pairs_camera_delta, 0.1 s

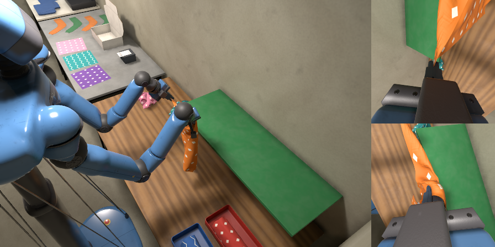R 29 -9 1252, 16 17 97, 87 -49 -6, 6. L -79 -136 1373, 53 30 79, -67 73 17, 2. Base. Camera 1348, 2 -70 -72

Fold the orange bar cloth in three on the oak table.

R: position x=+0 y=+0 z=+0 grip=-6 | L: position x=+0 y=+0 z=+0 rotation rx=+0.0 ry=-0.1 rz=+0.0 grip=-2 | base forward=+0 left=+0 turn_left=+0.0
